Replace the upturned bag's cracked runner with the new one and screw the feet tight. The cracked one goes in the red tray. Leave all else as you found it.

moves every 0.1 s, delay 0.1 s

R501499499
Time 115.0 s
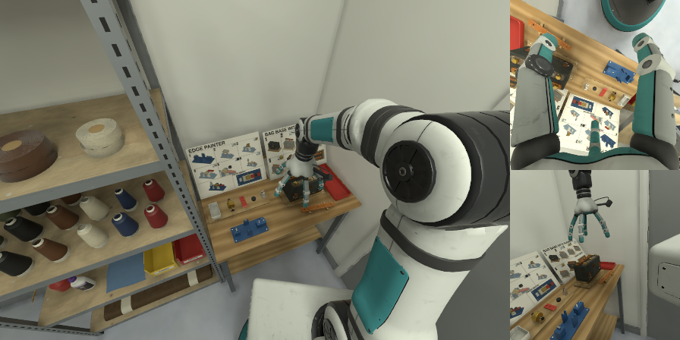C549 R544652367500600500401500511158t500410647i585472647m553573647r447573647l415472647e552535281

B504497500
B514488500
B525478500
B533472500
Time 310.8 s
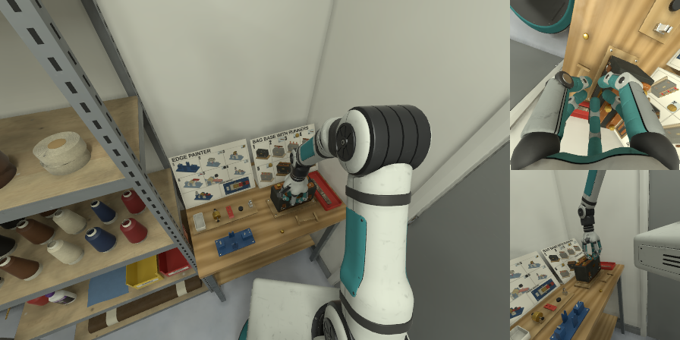C548 R544688377500600501510499600027t500478647i520494646m512517646r487517646l480493647e550549310

R489503474499465500500
R489508475499474500500
R490519478500486500500
R493531481
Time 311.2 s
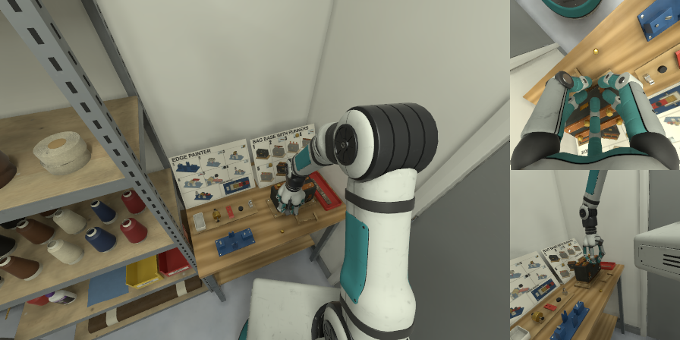C548 R539690367500600500463500593027t500478647i520494646m512517646r487518646l480493647e547546306

R496542488
R499547495500500501500
R501546498
R501540498
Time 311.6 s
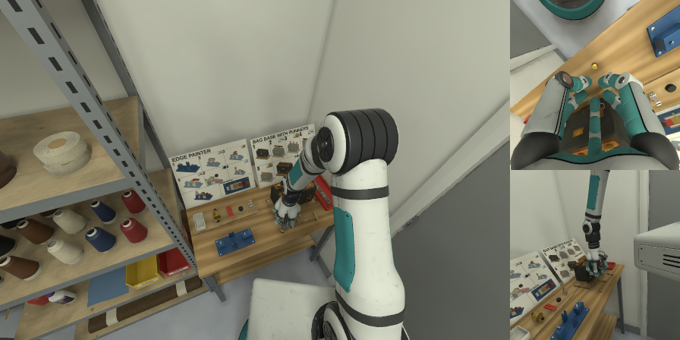C548 R537709363500600500462500592027t500478647i520494646m512517646r487518646l480493647e545554316

R501530498
R501519499
R501508499
hold
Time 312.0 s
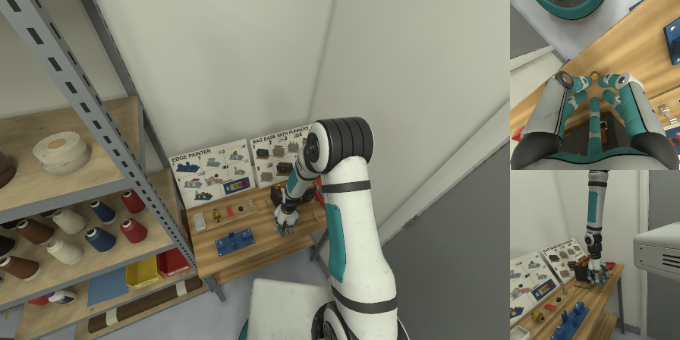C548 R537722362500600500462500593027t500478647i520494646m512517646r487518646l480493647e543564324

R501499499
hold
hold
R501508498
R500518497
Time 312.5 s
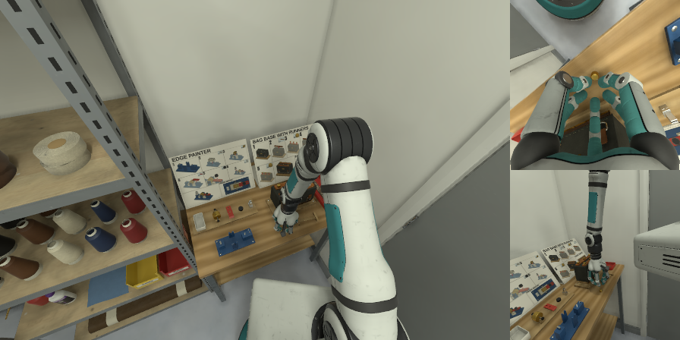C548 R537722362500600500462500593027t500478647i520494646m512517646r487518646l480493647e543564325

R500523498
R501523499
R501517499
R501510499
